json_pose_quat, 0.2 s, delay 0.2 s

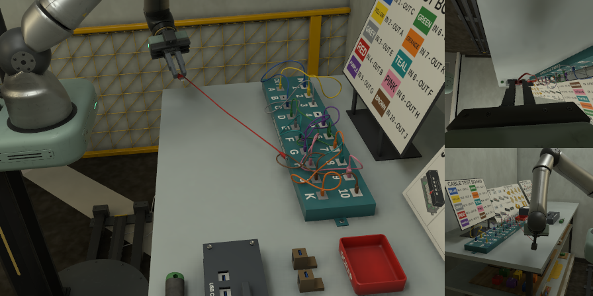R 374 175 111, 24 -81 -53, 96 28 1, 14. Camera 432 -1041 656, 3 83 -55, 100 -7 -5
{"arm": {"position": [0.374, 0.175, 0.111], "rotation": [0.389, 0.527, 0.699, -0.288], "gripper": 0.014}}

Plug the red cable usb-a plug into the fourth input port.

{"arm": {"position": [0.368, 0.190, 0.111], "gripper": 0.010}}
